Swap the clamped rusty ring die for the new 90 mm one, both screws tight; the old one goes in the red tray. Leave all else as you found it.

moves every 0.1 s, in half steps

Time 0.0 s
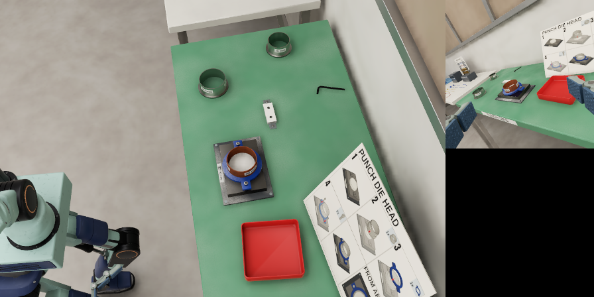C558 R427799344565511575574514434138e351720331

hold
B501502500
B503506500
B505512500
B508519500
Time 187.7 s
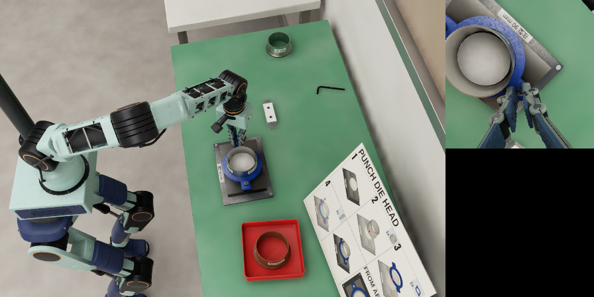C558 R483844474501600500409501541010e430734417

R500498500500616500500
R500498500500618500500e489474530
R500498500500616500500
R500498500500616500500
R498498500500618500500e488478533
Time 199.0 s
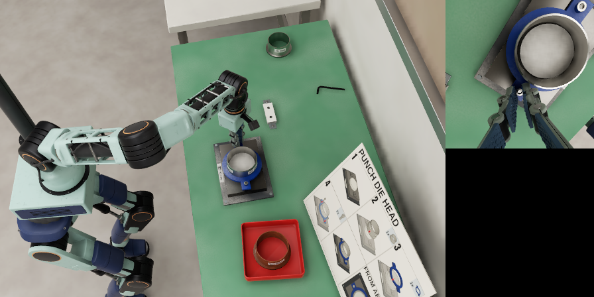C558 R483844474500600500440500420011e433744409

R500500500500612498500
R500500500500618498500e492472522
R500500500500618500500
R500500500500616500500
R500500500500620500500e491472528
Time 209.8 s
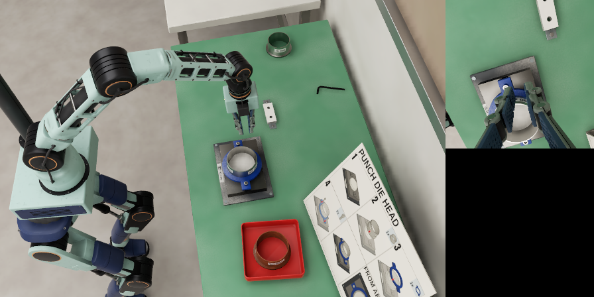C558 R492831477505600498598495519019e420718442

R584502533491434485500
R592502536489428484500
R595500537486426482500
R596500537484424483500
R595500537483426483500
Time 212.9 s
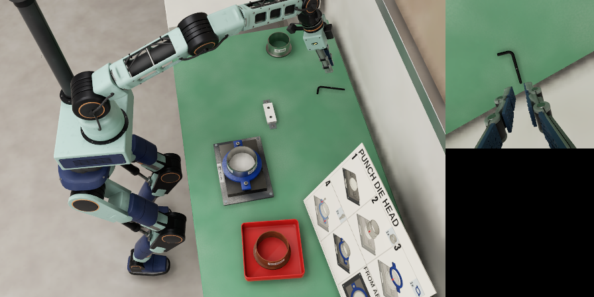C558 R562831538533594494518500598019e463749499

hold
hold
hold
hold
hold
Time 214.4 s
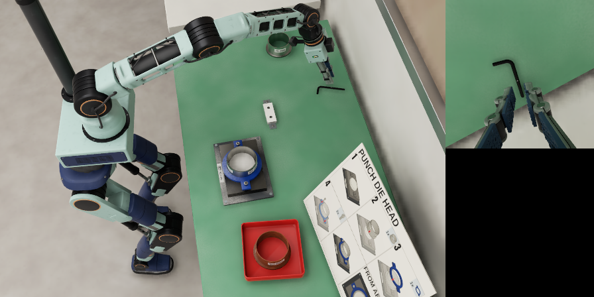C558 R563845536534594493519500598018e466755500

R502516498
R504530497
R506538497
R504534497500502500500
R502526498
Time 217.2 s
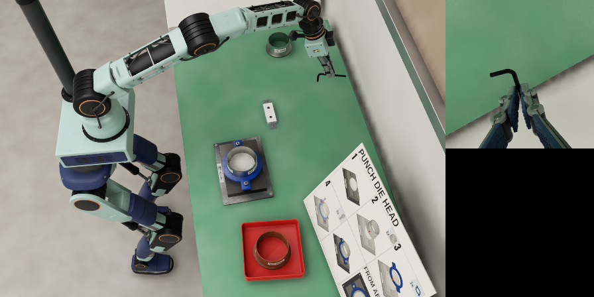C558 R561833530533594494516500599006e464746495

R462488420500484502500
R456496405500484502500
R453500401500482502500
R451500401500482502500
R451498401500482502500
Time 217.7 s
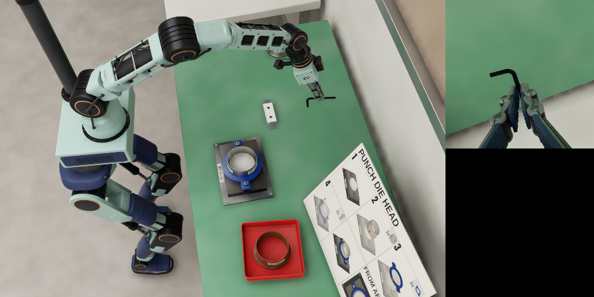C558 R549832504534594500499500600006e455728474

R450500399500482502500
R452500399500482502500e458474416
R452500397500482500500
R455500401500482500500
R456502409500482502500
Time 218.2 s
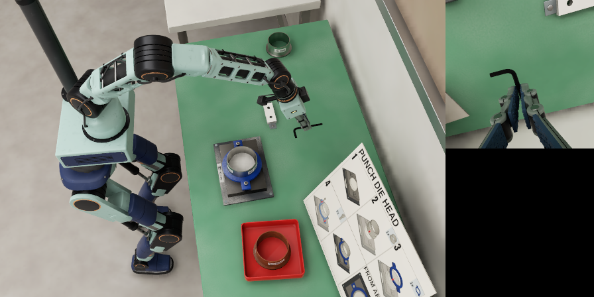C558 R536832476534594506482500598006e442720452

R464516427500486502500
R475532446500492500500
R487550474500496500500
R494562489
R499562496
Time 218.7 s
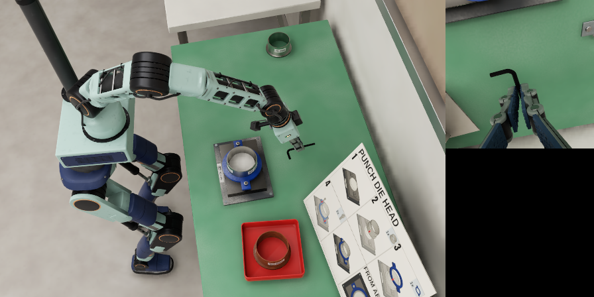C558 R531844466533594508476500597006e440723443

R500554500
R500538500
R500526500
R500518500e507512495
R500518498e507512495
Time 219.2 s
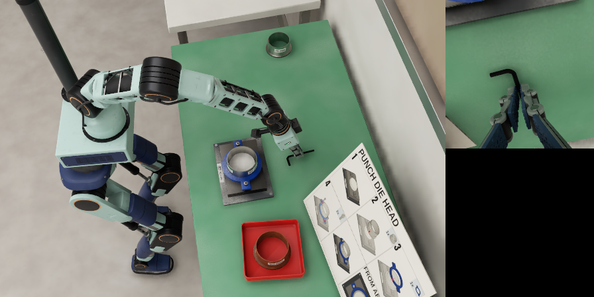C558 R531853466533594508476500597006e445728443

R500518498
R500516502
hold
R500502500
hold
hold
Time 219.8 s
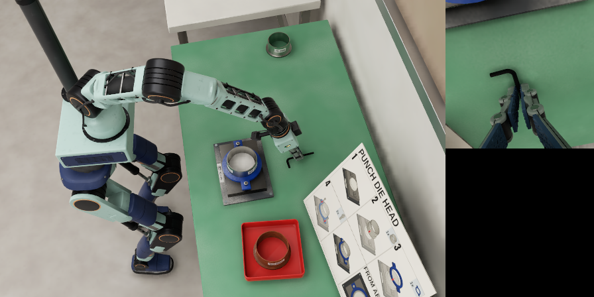C558 R531856466533594508476500597006e446730443

R500500500500498500510
hold
hold
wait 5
R500502498
hold
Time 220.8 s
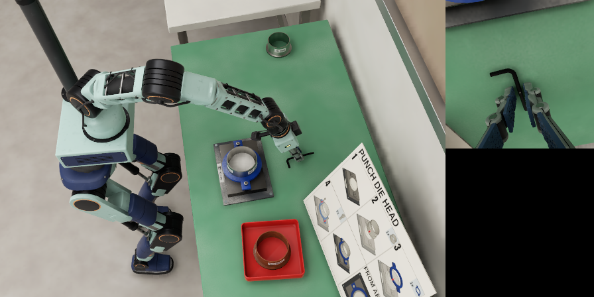C558 R531855466533594509475500597016e446730443

hold
hold
R500484500
R500462500
R500434500
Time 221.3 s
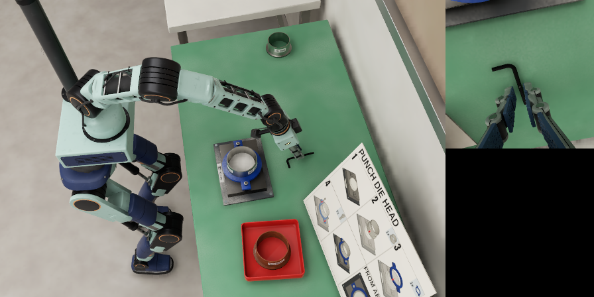C558 R531850466533594508475500597016e444728442

R500416500
R500420500
R500430502500504500500
R498448500496518503500
R496466499491534506503
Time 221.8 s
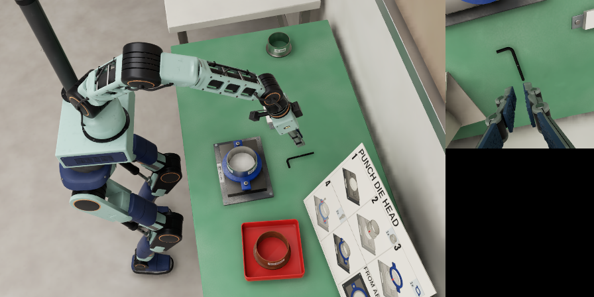C558 R530831466533594503485502599016e436718445

R491484498487556505500e508470586
R489494494482572499500e515476603
R487496494477578494500e519486610
R487496494475580486500e520498608
R487498494474580479500e523508601
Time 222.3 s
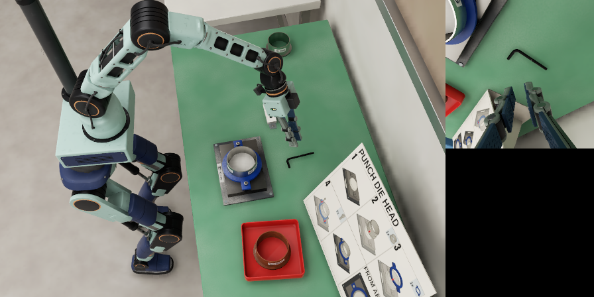C558 R527830464527590465551517584019e440713472

R486498492472578473500
R486500492471576467500
R487506494471570463500
R489520494473558462500
R491538496477542466500
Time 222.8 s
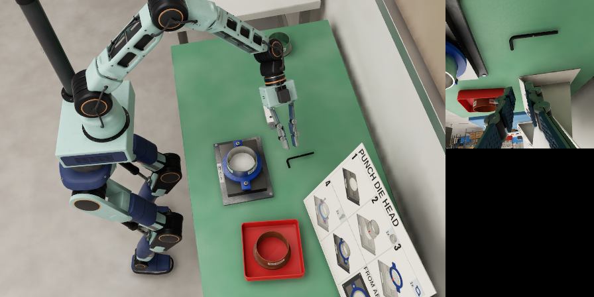C558 R524832462520569430594506532019e447722495

R493552497486526478500
R496560501494510491500
R500554498e524536510
R500544500500500500500e519528503
R500524500500500500500e510516500
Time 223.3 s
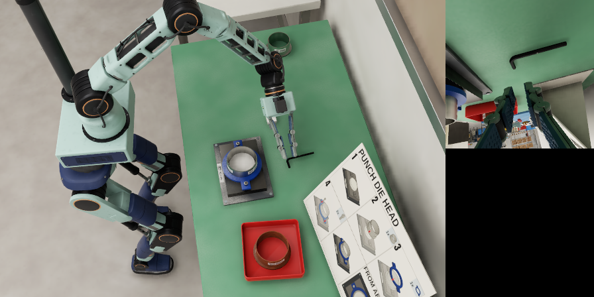C558 R523845462518564426597500524019e455733503

hold
hold
hold
R498516500
R498530498
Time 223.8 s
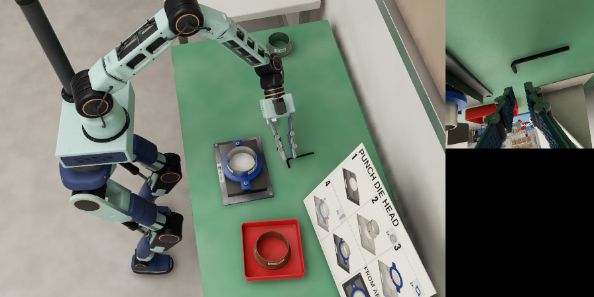C558 R523848462519564426597500524019e455735503

R500534498
R498530498
R498524498
R500518498
R502514500
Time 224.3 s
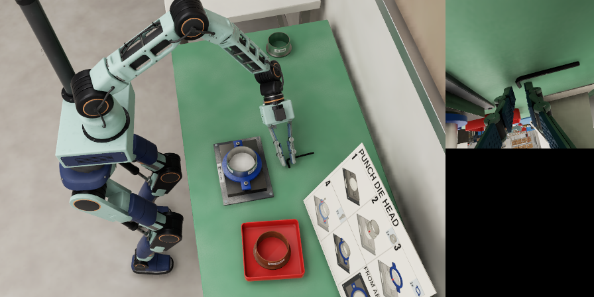C558 R523855461519564426597500524019e458740504

R500512500
hold
hold
R498504500500500502481
hold
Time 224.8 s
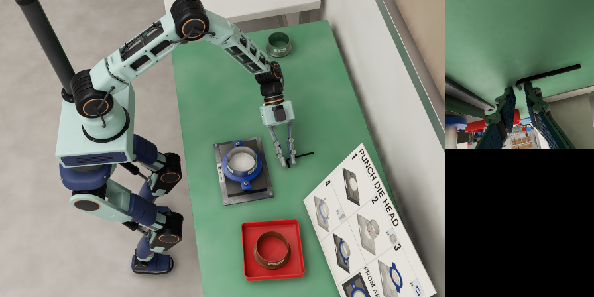C558 R523856461518564425597501524014e458741504

R500504500
hold
hold
hold
hold
hold
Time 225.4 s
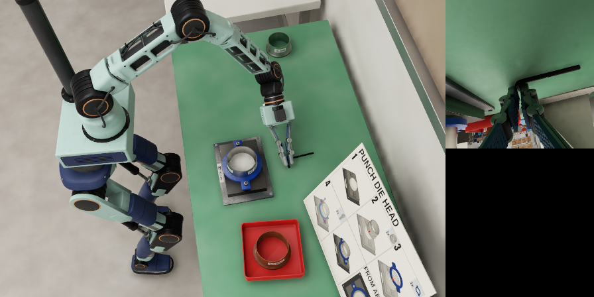C558 R523856461518564425597501524005e459741504

R500486500
R500466500502498500500
R496450501514498497500
R494444503526496495500
R493446503536494495500
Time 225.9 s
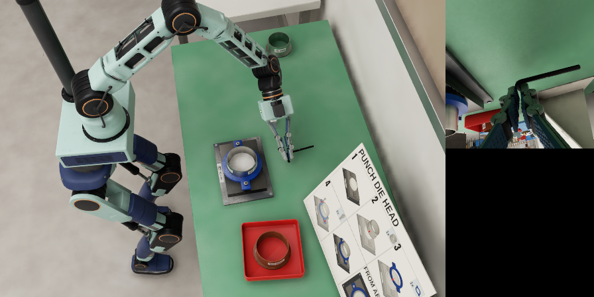C558 R522848462521569431597498526005e452729499

R491452506542494496500
R489452508546492495500
R487450508544488496500
R481450510538478505500
R474454513528464517500
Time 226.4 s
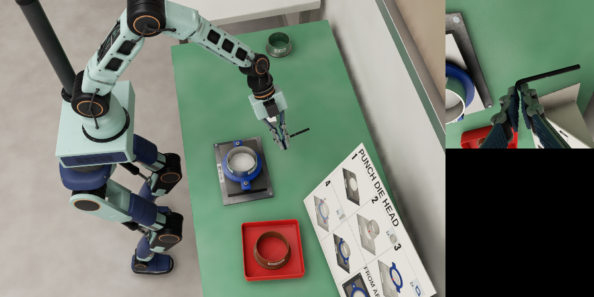C558 R518833464528590467593483534005e436709479

R465462519512444530500e460478428
R457470522497424539500e478490447
R452482523485414548500e500502469
R450492524477410553500
R451500521476410557500
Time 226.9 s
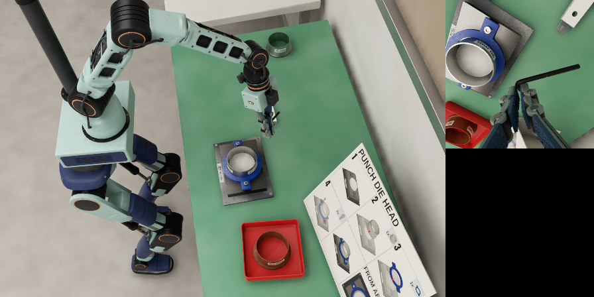C558 R508826469513596477558511581005e431707467

R451504521477408561500
R453506519482410565500
R453506519486414568500
R453508519491418571500e558550505
R453512519496420574500e560556507
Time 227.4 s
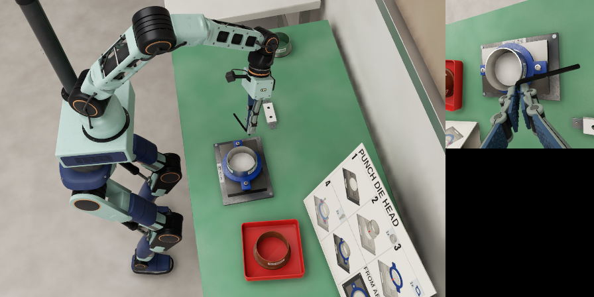C558 R493827475480588457455531584005e444717469

R458520516500432567500e557558510
R466530515505446558500
R479540508503468536500
R491548504501486516500
R496546501
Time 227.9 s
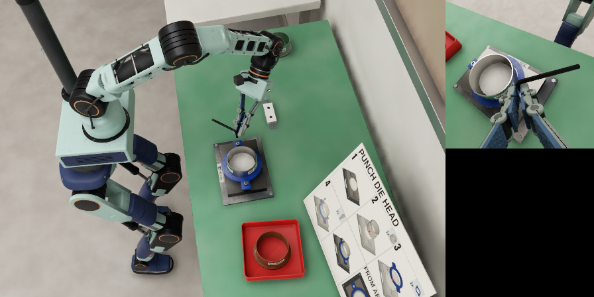C558 R486836478465576446417501556005e456730471

R500538500
R500520502
hold
R500500500
hold
hold
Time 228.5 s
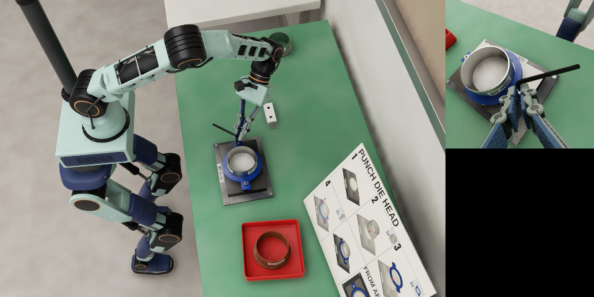C558 R486841478465576446417501556005e458733472

R502502500502502500500
R504504497504504501500
R502506498
R500506500
R500504500
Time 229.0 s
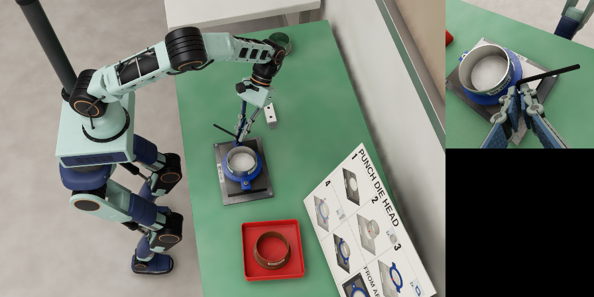C558 R486842478463577448418499557005e458734471

R500504500
R500504500
R500504500
R500504500
R500506500
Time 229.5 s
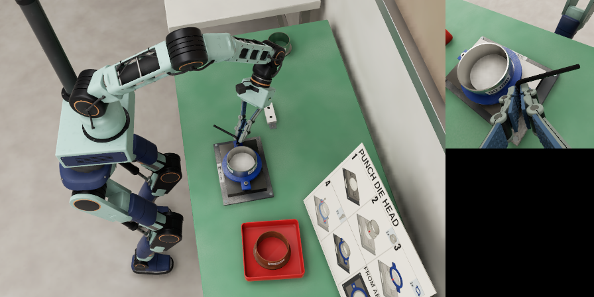C558 R486843478463577448418499557005e459734471

R500506500
R500508500
hold
hold
R500500500
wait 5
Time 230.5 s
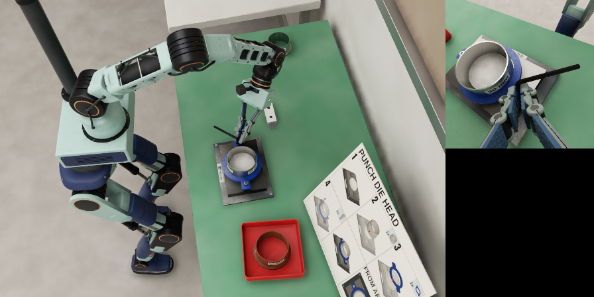C558 R486844478463577448418499557005e459735471

R500500500500500500510
hold
hold
hold
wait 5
R500498502
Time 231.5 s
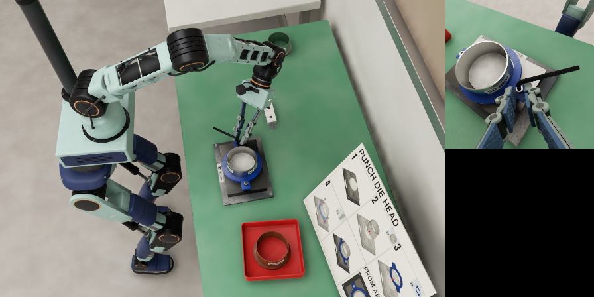C558 R486844478463577448418499557016e459735471

hold
hold
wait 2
R505488505
R508474513502498500500
R503466516511486502500
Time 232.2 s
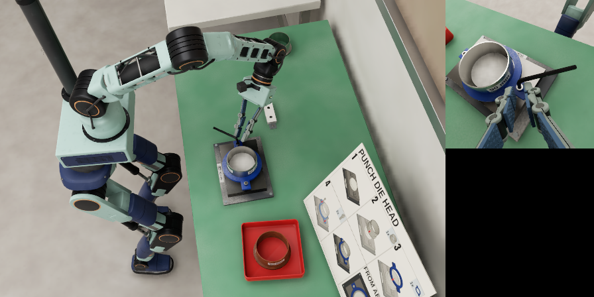C558 R487841479464578448417499556016e458734472

R496466511522472506506
R485468505536454507500
R476470502549436509500
R470472502552420506500e416434420
R470480502550414505500
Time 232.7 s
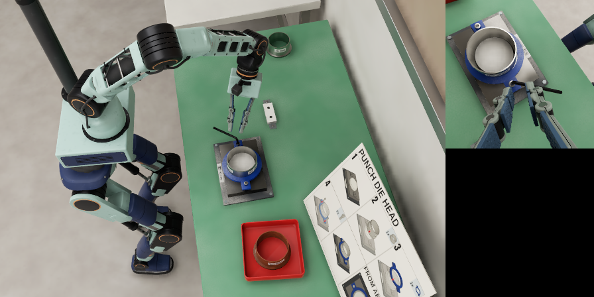C558 R483833481481591464402482505022e442718458

R470494502545410502500
R470506502538408497500
R469512500529414494500e429486436
R474514501523426492500e444498439
R482512501517446493500
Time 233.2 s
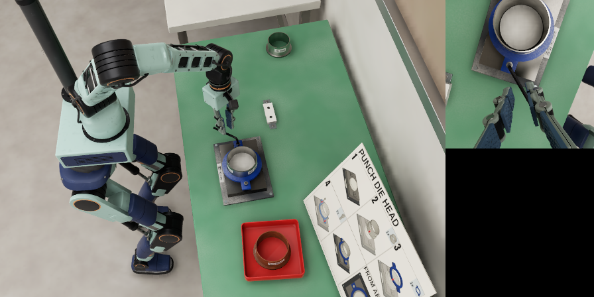C558 R474834481503599489432494427022e422711440

R488506500509466494500
R494504501504484497500
hold
R502500500500500502500
hold
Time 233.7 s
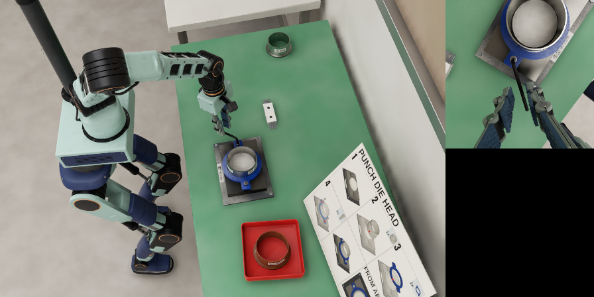C558 R473835482507600495444499417022e418711437

R500500500500500500500
hold
R498502500
R498512498500498500500
R496522499500496500500
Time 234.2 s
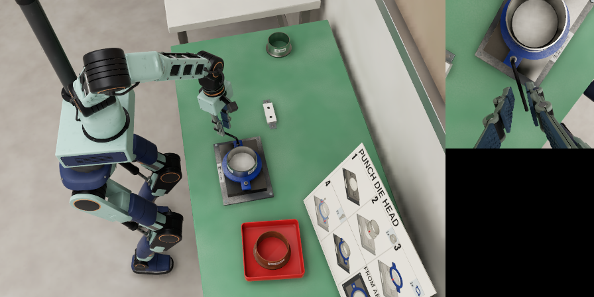C558 R472836481507600495445499417022e419712437

R498522498
R500518500
R498512500
hold
hold
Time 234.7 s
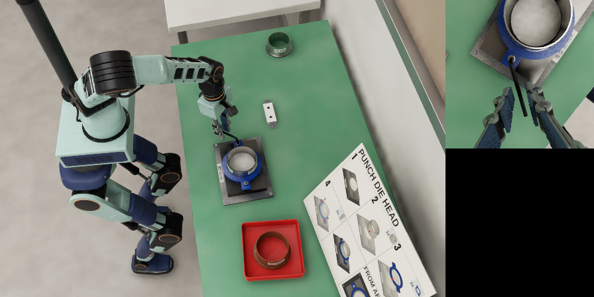C558 R472840481507600495446499416022e421713437

R500498500500500500478
hold
hold
hold
hold
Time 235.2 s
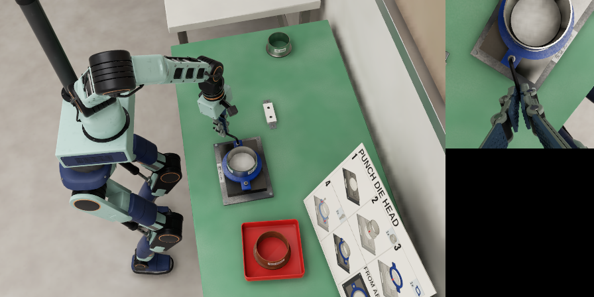C558 R472840481507600495446499416005e421713437

hold
hold
hold
R506496501504508509500
R511492504507516517500
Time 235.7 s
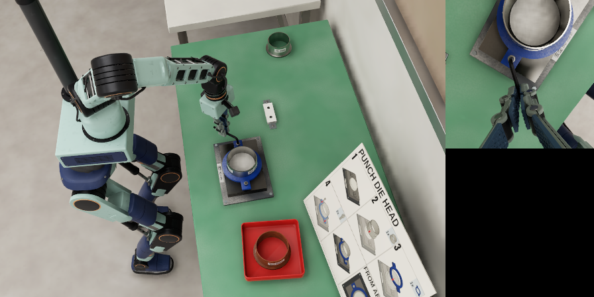C558 R473839482501600497442498418004e422714435

R512494508505526513500
R512498512501532504500
R513500514500534498500
R515500513500536498500
R514500512500536500500
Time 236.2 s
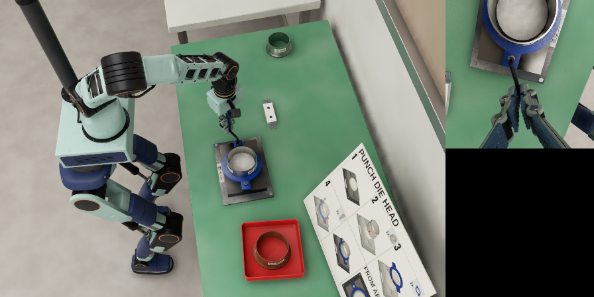C558 R476839484497600498421496439004e427715438

R516500511502534498500
R518500511502536498500
R520500510500536498500e510502510
R520500508500536498500e510502510
R522500508502538498500
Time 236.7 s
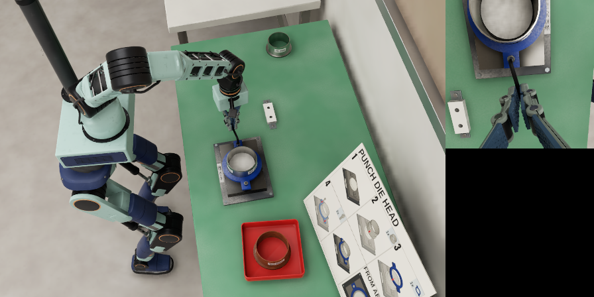C558 R480839486496600499405496468004e429715441

R523500506502538498500
R523500506500538498500
R525500503500536498500
R525500503500538498500
R527500501499538496500
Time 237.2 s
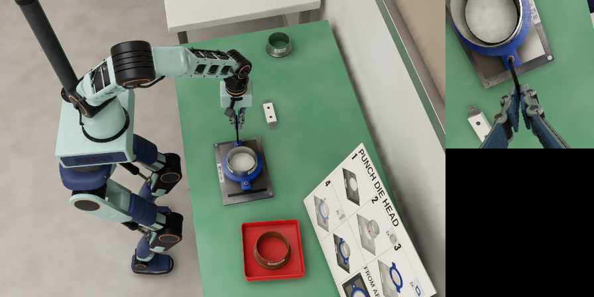C558 R483839487495600500400495498004e432715445

R526500499499538496500
R528500497499538496500
R528500495499540496500
R527500493499540496500
R527500491499538496500
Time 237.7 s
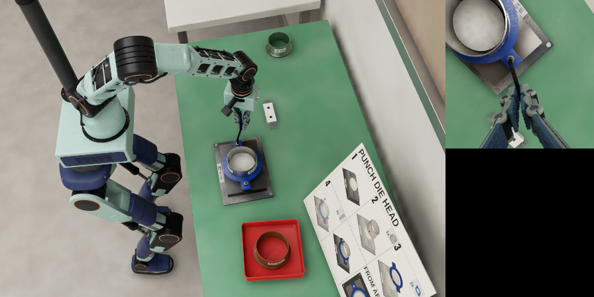C558 R488839486496600501406495534004e433715447

R528500489499540496500
R528500487497540496500
R527500483497540496500e501500504
R525500481497540496500
R525500479497540496500
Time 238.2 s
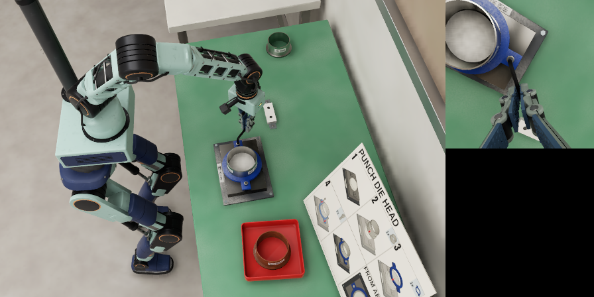C558 R491839484496600502422495562005e434715448

R524500477497542496500
R523500473497542496500
R521500472497542496500
R521500470495542497500
R518500468495542497500
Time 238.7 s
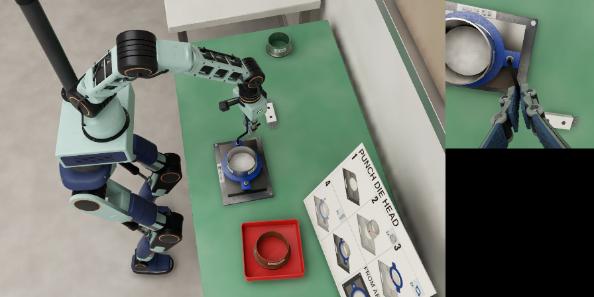C558 R494839481497600504446495584005e434714450

R516500464495544497500
R515500463496544499500
R513500461496544499500
R511500459495542497500
R507500462493536497500
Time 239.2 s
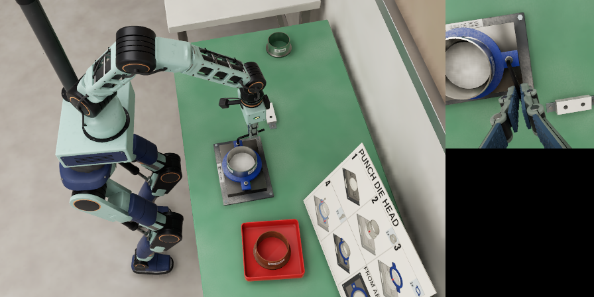C558 R496839478498600505475495597006e433713452

R505500464494526499500
R504500467496518499500
hold
R504500469
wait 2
R504500465493514497500
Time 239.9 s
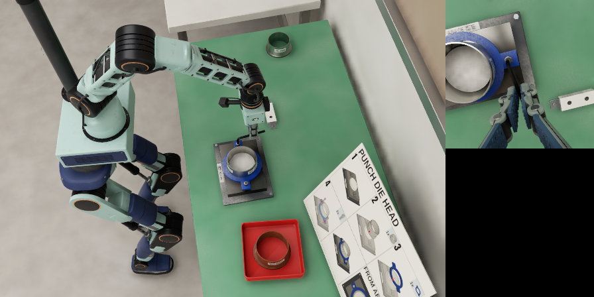C558 R496839477499600505481495598006e433713452

R502500459493522497500
R500500455494530499500
R497500452494534499500e489492498
R495500450494538499500e490492500
R493500450494536499500
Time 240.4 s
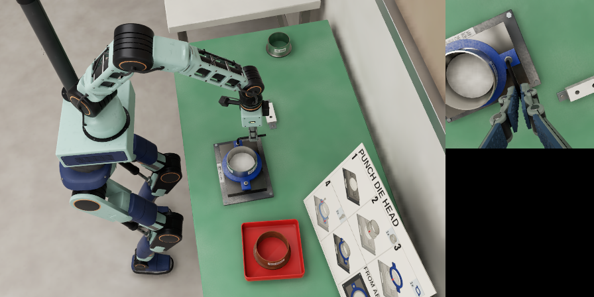C558 R496839475501600505501495600006e431711452

R491500453494530501500
R489500455494524501500
R490500457492518501500
hold
hold
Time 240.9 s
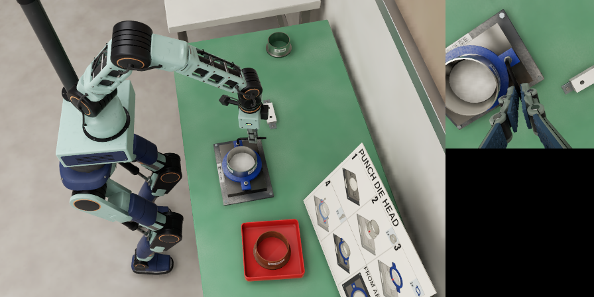C558 R496839473502600505513495599007e431711453

R491500465493504503500
R494502469493500503500
R495502474493494503500
R497502482492490501500
R498502488494488501500
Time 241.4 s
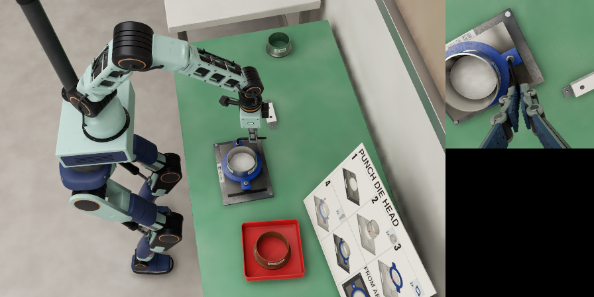C558 R496839473501600503504497600005e431711453

R499502494496486503500
R500502500496482503500
R499502506498480500500
R500500508498482500500
R499500506500488500500
